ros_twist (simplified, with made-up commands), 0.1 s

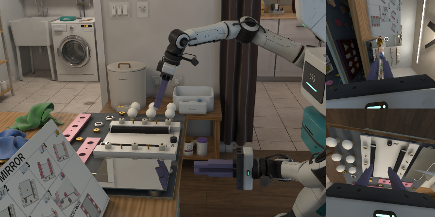R 674 -152 174, 32 -2 -95, 6 100 0, 56. L 533 188 74, 99 -11 -5, 5 5 100, 14. Base. Camera 583 1204 651, 5 -94 -35, -100 -5 -2

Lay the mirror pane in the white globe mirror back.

right_twist: {linear: {x: 0.000, y: 0.000, z: 0.000}, angular: {x: 0.00, y: 0.00, z: 0.00}}
right_gripper: {position: 0.056}
left_twist: {linear: {x: 0.061, y: -0.005, z: -0.138}, angular: {x: 0.30, y: -0.09, z: -0.01}}
left_gripper: {position: 0.014}
cmd_vel: {linear: {x: 0.000, y: 0.000}, angular: {z: 0.00}}
